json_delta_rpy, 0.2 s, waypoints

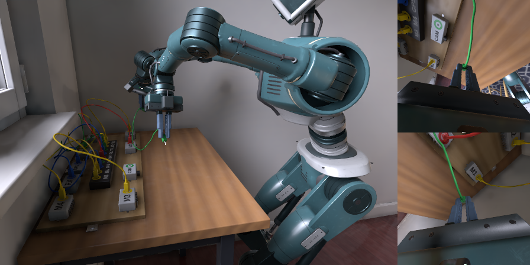R 587 -214 920, 15 -40 -90, 93 -24 26, 11. L 464 77 897, -2 36 -93, -89 -43 -15, 11. Base. Camera 342 861 1155, 2 -95 -30, -100 -2 0

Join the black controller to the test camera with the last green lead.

{"right": {"position": {"x": -5.2, "y": 43.7, "z": 3.4}, "rotation": {"roll": 7.2, "pitch": -3.6, "yaw": -5.2}, "grip": 0.00}, "left": {"position": {"x": 7.3, "y": 3.4, "z": 18.4}, "rotation": {"roll": -6.5, "pitch": -3.9, "yaw": 3.2}, "grip": 0.00}, "base": {"forward": -0.1, "left": 0.0, "turn_left": 0.0}}
